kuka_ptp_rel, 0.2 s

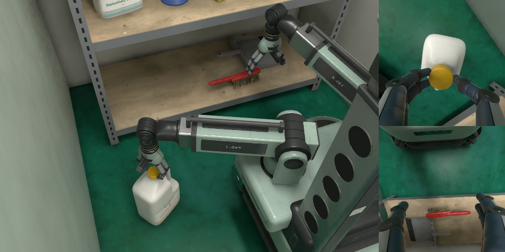R joints -24 104 69 0 -104 -66, 483 23 397, 0 0 -100, 0 100 0, 126, tips 0 -75 146, 12 74 147, -12 74 147. L joints 66 90 21 0 -90 157, 231 572 275, 0 0 -100, 73 68 0, 38, tips 0 28 145, 12 -28 146, -12 -28 146. Torso joints 9. Camera -479 667 1424, 59 -19 -78, -32 -95 -1

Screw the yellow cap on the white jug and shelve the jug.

L: PTP_REL {A1 -0.06, A2 -0.27, A3 -0.5, A4 -0.05, A5 0.42, A6 -21.43}
L: GRIP(23.2)
L: SET_thumb({thumb_x 0.0, thumb_y -0.6, thumb_z -1.1})
L: SET_index({index_x 0.0, index_y 1.4, index_z -1.0})
L: SET_middle({middle_x 0.0, middle_y 0.5, middle_z -1.0})
